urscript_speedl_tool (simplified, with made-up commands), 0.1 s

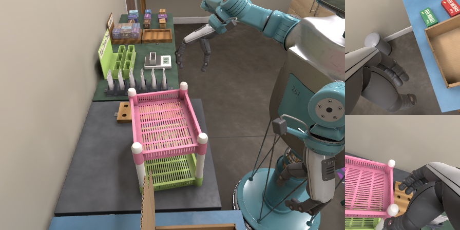R 60 418 691, -8 96 -28, -96 0 29, 61, tips 15 10 124, 22 84 125, 3 88 127. L 245 484 271, -25 93 28, -32 -35 88, 28, tips 15 -26 124, 22 -68 125, 4 -69 125. Base. Camera 742, -1 68 74, 100 1 0

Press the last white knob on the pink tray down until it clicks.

right: speedl(in_tool([-0.025, -0.072, -0.096, 0.00, 0.00, 0.00]), a=5)
right: rq_move(95)
right: set_thumb([0.000, 0.000, 0.000])
right: set_index([0.000, 0.000, 0.000])
right: set_middle([0.000, 0.000, 0.000])
left: speedl(in_tool([0.000, 0.000, 0.000, 0.00, 0.00, 0.00]), a=5)
left: rq_move(181)
left: set_thumb([0.000, 0.000, 0.000])
left: set_index([0.000, 0.000, 0.000])
left: set_middle([0.000, 0.000, 0.000])
set_base([0.000, 0.000, 0.00])
